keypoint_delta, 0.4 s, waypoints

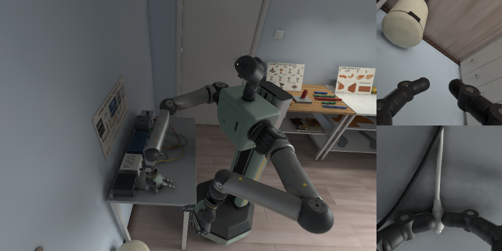R -136 1014 629, 12 99 -2, 94 -11 32, 5, tips 0 -13 128, 23 98 133, 0 9 130, -23 101 131. L 75 878 366, -35 90 -26, 61 1 -79, 22, tips 0 20 145, 23 -102 129, 0 -19 146, -23 -102 129. Base. Camera 1016, 3 63 78, 100 -5 0

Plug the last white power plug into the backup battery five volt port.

R493477510517497485510495475t500520486i500492506m500470475r500488509 L500500500503500496497500503t500500500i500500500m500501500r500500500
